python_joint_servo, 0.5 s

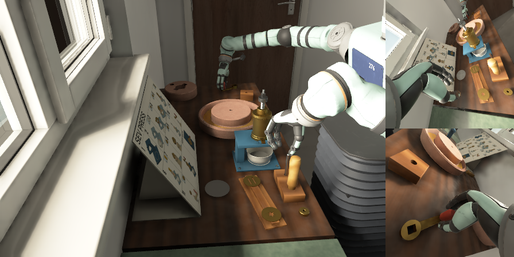R joints 47 77 -43 49 154 -88 -64, 508 -540 26, 0 0 -100, 50 87 0, 35, tips 12 16 105, 18 63 106, 4 63 106. L joints 41 89 -7 107 139 -90 3, 467 329 252, 0 0 -100, -58 82 0, 25, tips 13 -20 104, 18 -58 105, 3 -58 105. Torso joints 183. Base. Camera 668 903 661, 0 -86 -52, -100 3 -5
right.servo_j([0.822, 1.343, -0.750, 0.849, 2.687, -1.542, -1.120])
right.gripper.move(0.035)
right.move_thumb(0.012, 0.016, 0.105)
right.move_index(0.018, 0.063, 0.106)
right.move_middle(0.004, 0.063, 0.106)
left.servo_j([0.716, 1.562, -0.115, 1.867, 2.424, -1.572, 0.055])
left.gripper.move(0.025)
left.move_thumb(0.013, -0.020, 0.104)
left.move_index(0.018, -0.058, 0.105)
left.move_middle(0.003, -0.058, 0.105)
torso.move(0.183)
base.move(0.000, 0.000, 0.000)

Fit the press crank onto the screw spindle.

right.servo_j([0.822, 1.344, -0.751, 0.849, 2.686, -1.541, -1.121])
right.gripper.move(0.020)
right.move_thumb(0.013, 0.023, 0.105)
right.move_index(0.018, 0.054, 0.106)
right.move_middle(0.004, 0.054, 0.106)
left.move_thumb(0.013, -0.021, 0.104)
left.move_index(0.019, -0.058, 0.105)
